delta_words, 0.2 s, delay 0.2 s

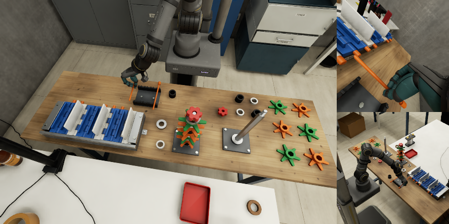R -176 596 494, 0 100 -4, -99 0 16, 0, tips 13 22 105, 17 34 95, 4 36 97. Base. Camera 652, 0 86 51, 100 0 0

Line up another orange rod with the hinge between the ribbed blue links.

R left 105 down 3 away 15 tipnear 3 tipleft 1 close 1t502513498i499495498m500500500 B500500500
